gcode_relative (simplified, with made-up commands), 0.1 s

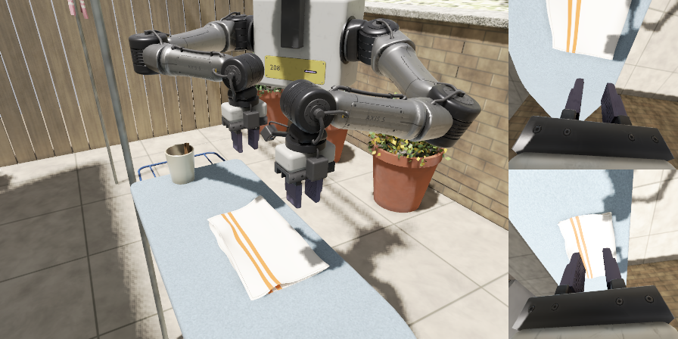R 455 54 1081, 0 0 -100, -85 53 0, 30. L 592 271 1081, 0 0 -100, -85 53 1, 30. Base. Camera 1119 500 1444, -74 -47 -48, -53 85 -2

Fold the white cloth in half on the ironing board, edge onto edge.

M2
